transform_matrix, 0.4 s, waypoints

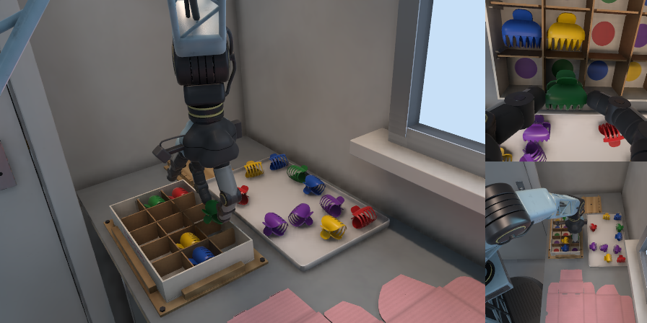R 604 2 99, 3 6 -100, 49 87 7, 43, tips 0 -34 176, 30 121 160, 0 33 178, -30 120 160. Base. Camera 47 -392 527, 77 45 -46, 47 -88 -8
matrix: -0.873 0.487 0.029 0.604 0.487 0.871 0.060 0.002 0.004 0.066 -0.998 0.099; gripper: 0.043; thumb: 0.000 -0.034 0.176; index: 0.030 0.121 0.160; middle: 0.000 0.033 0.178; ring: -0.030 0.120 0.160
base: 0.000 0.000 0.000

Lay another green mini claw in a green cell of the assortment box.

matrix: -0.866 0.499 0.015 0.603 0.499 0.863 0.081 0.000 0.027 0.077 -0.997 0.083; gripper: 0.040; thumb: 0.000 -0.032 0.175; middle: 0.000 0.031 0.177
